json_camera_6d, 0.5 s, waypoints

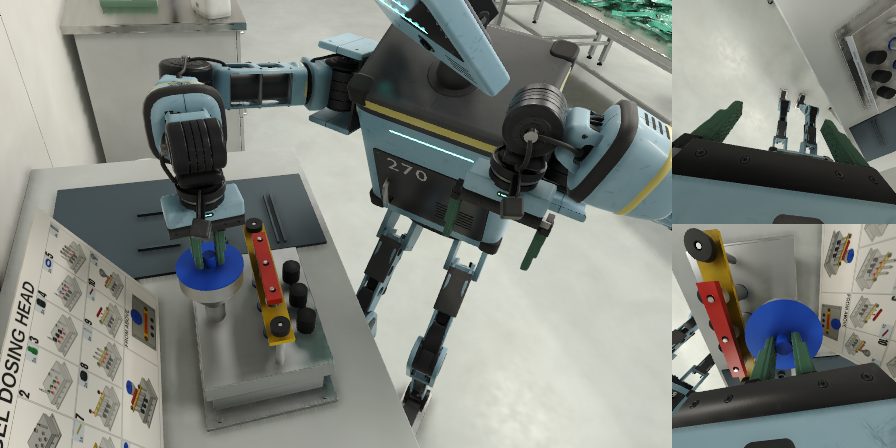R -203 54 803, -8 76 64, -91 21 -36, 22. L 225 29 745, -8 75 66, -85 -39 34, 110. Base. Camera 1612, 8 -75 -65
{"right": {"position": [-0.203, 0.054, 0.803], "rotation": [0.407, 0.614, -0.676, -0.910, 0.208, -0.359], "gripper": 0.022}, "left": {"position": [0.225, 0.029, 0.745], "rotation": [-0.515, 0.536, -0.669, -0.854, -0.392, 0.342], "gripper": 0.110}, "base": [0.000, 0.000, 0.000]}

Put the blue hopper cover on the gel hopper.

{"right": {"position": [-0.203, 0.055, 0.804], "rotation": [0.408, 0.612, -0.677, -0.910, 0.212, -0.356], "gripper": 0.033}, "left": {"position": [0.224, 0.030, 0.745], "rotation": [-0.513, 0.530, -0.675, -0.854, -0.393, 0.340], "gripper": 0.110}, "base": [0.000, 0.000, 0.000]}
